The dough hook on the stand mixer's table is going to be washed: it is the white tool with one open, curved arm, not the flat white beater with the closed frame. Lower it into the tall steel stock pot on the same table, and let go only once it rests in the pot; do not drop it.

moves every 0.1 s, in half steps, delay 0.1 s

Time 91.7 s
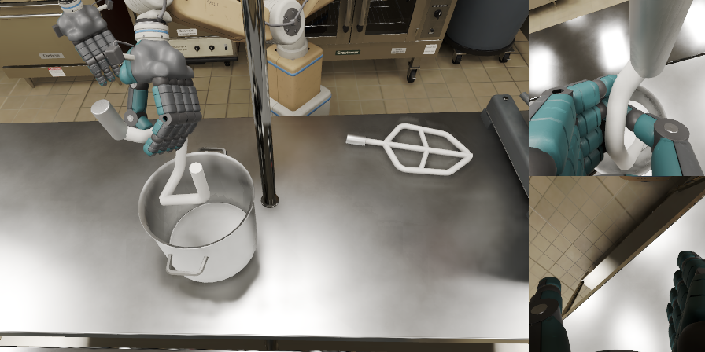C552 R353675509500600501568501427156t500404681i543593684m514593684r486593684l457593684e405635570 L442630370497575434405518524000t500509677i543494682m514494682r486494682l457495682e503621458

L514594521506522502500
L510596523506522500500
L506594524506522500500
L500588524506522500500
L494580523506522502500
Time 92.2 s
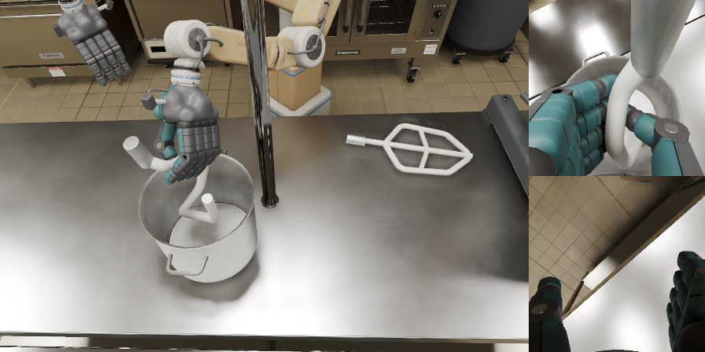C552 R354675509500600501568501427156t500404681i543593684m514593684r486593684l457593684e405634570 L445658375484578440411515544000t500509677i543495682m514494682r486494682l457495682e516640462

L488562521506522502500
L487548515506518500500
L493530492508498499500
L504522472510478501500
L509518463508468501500m500508497
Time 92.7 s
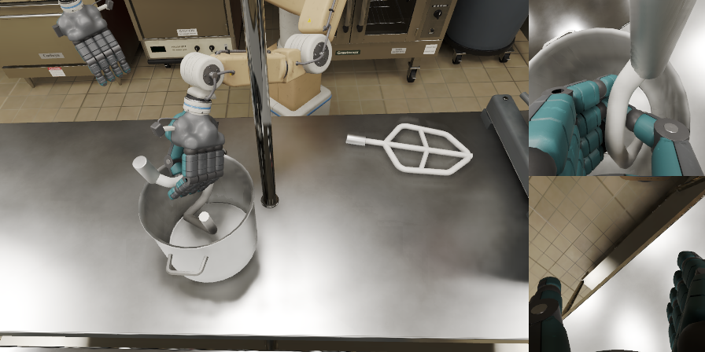C552 R354675509500600501568501427156t500404681i543593684m514593684r486593684l457593684e405634570 L442676377476581447418512556000t500508677i543494682m514494682r486494682l457495682e519646464

L513522463508466501500m500507497
L512520469506468504500
L510514475504472504500
L507506491502482502500
hold
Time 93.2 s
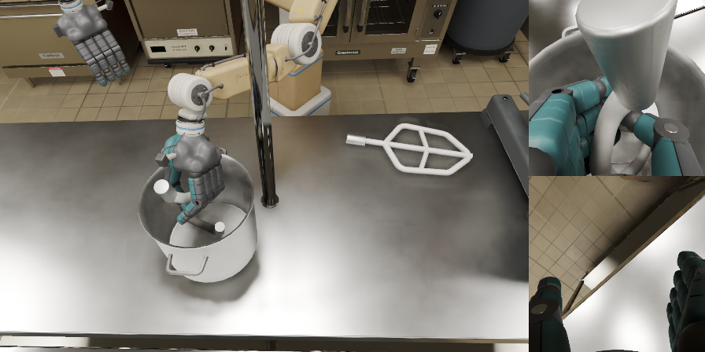C552 R354675509500600501568501427156t500404681i543593684m514593684r486593684l457593684e405634570 L445682366488585448405507532000t500508677i543494682m514494682r486494682l457494682e512635460

hold
L503496508r500507497
Lt500489494i500505498m500504498r500504498l500505498
Lt500495497i500503499m500502499r500502499l500503499
R502498506 L502496506500498500500t500500499i500501500m500499500r500499500l500501500
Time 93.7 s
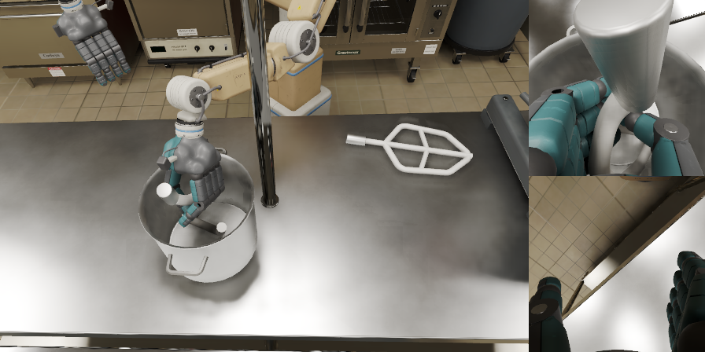C552 R354675509500600501568501427156t500404681i543593684m514593684r486593684l457593684e405634570 L445682366490585448405507529000t500508677i543494682m514494682r486494682l457494682e511635460

L504496506498492500500t500505502i500499501m500497501r500497501l500499501
L508498503496484500500t500507502i500498501m500496501r500496501l500498501
L508502499496476502500
R500496504 L510504495494472502500t500503501
L510504493492472501500t500492496i500505498m500504498r500504498l500505498
